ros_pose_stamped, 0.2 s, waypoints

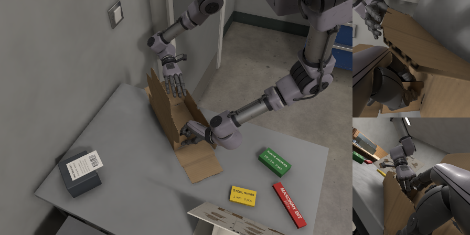R 269 -173 58, -1 68 -74, -2 74 68, 96, tips 16 -12 123, 26 106 124, 5 106 125, -16 106 122, -40 102 103. L 304 49 23, 71 -2 -70, -10 99 -13, 0, tips 11 -39 123, 21 -53 125, 5 -50 124, -12 -44 55, -28 -41 51. Base. Camera 424 706 1012, -9 -62 -78, -98 21 -5
right_pose: {position: {x: 0.2686, y: -0.1732, z: 0.0581}, orientation: {x: -0.009, y: 0.932, z: 0.363, w: 0.001}}
right_gripper: {position: 0.0960}
right_thumb: {thumb_x: 0.0160, thumb_y: -0.0123, thumb_z: 0.1230}
right_index: {index_x: 0.0259, index_y: 0.1057, index_z: 0.1244}
right_middle: {middle_x: 0.0050, middle_y: 0.1064, middle_z: 0.1255}
right_ring: {ring_x: -0.0161, ring_y: 0.1063, ring_z: 0.1217}
right_little: {little_x: -0.0397, little_y: 0.1020, little_z: 0.1032}
left_pose: {position: {x: 0.3045, y: 0.0489, z: 0.0233}, orientation: {x: -0.070, y: 0.920, z: -0.041, w: 0.382}}
left_gripper: {position: 0.0000}
left_thumb: {thumb_x: 0.0111, thumb_y: -0.0395, thumb_z: 0.1235}
left_index: {index_x: 0.0209, index_y: -0.0527, index_z: 0.1253}
left_middle: {middle_x: 0.0050, middle_y: -0.0505, middle_z: 0.1241}
left_ring: {ring_x: -0.0119, ring_y: -0.0436, ring_z: 0.0554}
left_little: {little_x: -0.0278, little_y: -0.0406, little_z: 0.0506}
base: {forward: 0.0000, left: 0.0000, turn_left: 0.000}

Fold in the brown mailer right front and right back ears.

right_pose: {position: {x: 0.2934, y: -0.1510, z: 0.0581}, orientation: {x: -0.010, y: 0.932, z: 0.361, w: 0.000}}
right_thumb: {thumb_x: 0.0155, thumb_y: -0.0126, thumb_z: 0.1226}
right_index: {index_x: 0.0262, index_y: 0.1051, index_z: 0.1245}
right_middle: {middle_x: 0.0050, middle_y: 0.1062, middle_z: 0.1251}
right_ring: {ring_x: -0.0161, ring_y: 0.1058, ring_z: 0.1217}
right_little: {little_x: -0.0395, little_y: 0.1015, little_z: 0.1040}
left_pose: {position: {x: 0.3039, y: 0.0480, z: 0.0083}, orientation: {x: -0.067, y: 0.926, z: -0.044, w: 0.369}}
left_gripper: {position: 0.0004}
left_thumb: {thumb_x: 0.0206, thumb_y: -0.0759, thumb_z: 0.1039}
left_index: {index_x: 0.0190, index_y: -0.0324, index_z: 0.1148}
left_middle: {middle_x: 0.0050, middle_y: -0.0338, middle_z: 0.1139}
left_ring: {ring_x: -0.0116, ring_y: -0.0425, ring_z: 0.0561}
left_little: {little_x: -0.0276, little_y: -0.0406, little_z: 0.0505}
base: {forward: 0.0001, left: 0.0000, turn_left: 0.000}
